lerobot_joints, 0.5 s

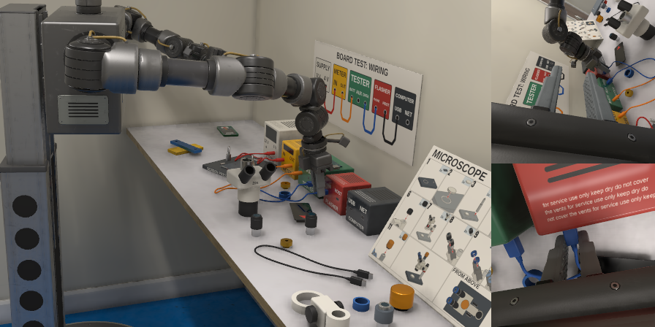R joints 86 -4 -111 47 -64 4 131, 664 -46 47, 17 4 -98, 23 -97 0, 15. L joints 81 88 -100 128 2 28 -3, 435 273 310, 37 -92 -10, -25 1 -97, 29. Torso joints 704. Base. Camera 210 -1823 716, 13 94 -31, 99 -13 3
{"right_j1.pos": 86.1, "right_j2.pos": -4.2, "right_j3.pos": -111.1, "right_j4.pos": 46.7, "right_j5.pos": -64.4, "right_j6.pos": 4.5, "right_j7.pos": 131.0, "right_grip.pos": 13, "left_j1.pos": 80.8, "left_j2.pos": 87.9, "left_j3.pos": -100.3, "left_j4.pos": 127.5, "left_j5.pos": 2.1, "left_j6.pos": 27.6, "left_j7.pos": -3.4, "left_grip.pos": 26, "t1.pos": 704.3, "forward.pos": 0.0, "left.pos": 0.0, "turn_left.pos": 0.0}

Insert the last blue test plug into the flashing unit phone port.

{"right_j1.pos": 86.0, "right_j2.pos": -4.7, "right_j3.pos": -111.2, "right_j4.pos": 45.7, "right_j5.pos": -64.4, "right_j6.pos": 4.8, "right_j7.pos": 130.6, "right_grip.pos": 29, "left_j1.pos": 80.8, "left_j2.pos": 87.9, "left_j3.pos": -100.2, "left_j4.pos": 127.5, "left_j5.pos": 2.1, "left_j6.pos": 27.6, "left_j7.pos": -3.5, "left_grip.pos": 26, "t1.pos": 704.3, "forward.pos": -0.3, "left.pos": 0.0, "turn_left.pos": 0.0}
